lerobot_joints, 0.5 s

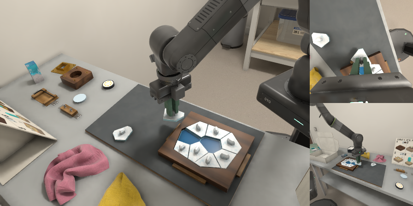R joints 6 39 88 -1 53 79, 542 -123 885, 0 -1 -100, -100 -8 0, 11. Torso joints 421. Base. Camera 787 331 1386, -29 -68 -67, -88 47 -10
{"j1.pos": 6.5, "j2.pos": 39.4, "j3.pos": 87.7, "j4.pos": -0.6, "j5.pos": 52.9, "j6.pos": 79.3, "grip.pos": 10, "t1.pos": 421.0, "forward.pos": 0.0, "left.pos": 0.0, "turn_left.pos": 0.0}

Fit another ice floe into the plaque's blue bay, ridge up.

{"j1.pos": -2.0, "j2.pos": 39.3, "j3.pos": 92.1, "j4.pos": 0.1, "j5.pos": 48.5, "j6.pos": 97.3, "grip.pos": 0, "t1.pos": 421.0, "forward.pos": -0.1, "left.pos": 0.2, "turn_left.pos": 0.0}
